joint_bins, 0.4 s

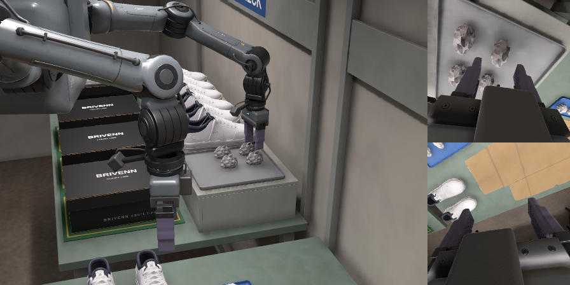R joints 2 117 -13 122 -66 17 122, 331 -489 435, 0 0 -100, 0 -100 0, 94. L joints 82 37 -109 61 -66 6 142, 577 356 220, 0 0 -100, 44 -90 0, 56. Torso joints 681. Base. Camera 391 -1358 1004, 3 91 -42, 100 -3 0

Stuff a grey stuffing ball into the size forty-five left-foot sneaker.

128 128 128 128 128 128 128 255 127 128 128 127 128 128 128 152 128 128 128 128
